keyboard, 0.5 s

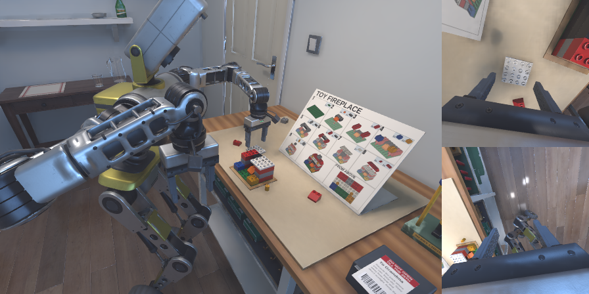R -62 365 409, 0 100 0, -89 0 -45, 73. L 156 529 912, 0 100 0, -83 0 -56, 80. Base. Camera 588, 0 52 85, 100 -1 0

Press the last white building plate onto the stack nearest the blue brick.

L> f21 s1
